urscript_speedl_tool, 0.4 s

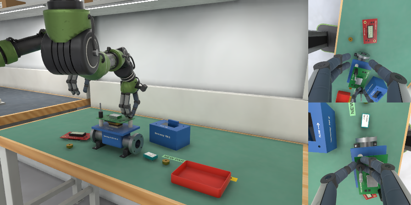R -97 245 939, 0 100 0, -53 0 -85, 8, tips 0 -14 145, 12 10 146, -12 11 146. L -316 157 996, 0 100 0, 38 0 93, 42, tips 0 30 145, 12 -29 147, -12 -29 147. Base. Camera 404, 0 21 98, 100 0 0

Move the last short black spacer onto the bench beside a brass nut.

speedl(in_tool([0.000, 0.000, -0.118, 0.00, 0.00, 0.00]), a=5) # right
rq_move(255) # right
set_thumb([0.000, 0.003, -0.002]) # right
set_index([0.000, 0.000, 0.000]) # right
set_middle([0.000, 0.000, 0.000]) # right
speedl(in_tool([0.000, 0.000, 0.000, 0.00, 0.00, 0.00]), a=5) # left
rq_move(169) # left
set_thumb([0.000, 0.000, 0.003]) # left
set_index([0.000, -0.003, 0.000]) # left
set_middle([0.000, -0.003, 0.000]) # left
set_base([0.000, 0.000, 0.000])
